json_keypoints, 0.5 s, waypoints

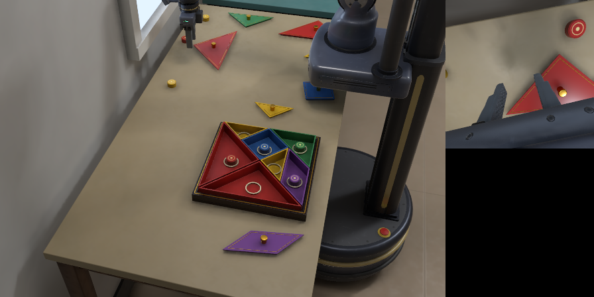R 601 -13 79, 0 1 -100, 13 -99 -1, 46. Base. Camera 55 1515 1075, 20 -70 -68, -97 -26 -2
{"arm": {"points": [601.1, -13.2, 198.9, 596.6, 20.2, 79.1, 605.2, -45.2, 78.7]}, "base": [0.0, 0.0, 0.000]}

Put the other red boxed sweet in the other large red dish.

{"arm": {"points": [654.8, -111.5, 182.5, 651.5, -79.0, 62.4, 659.8, -144.4, 62.6]}}
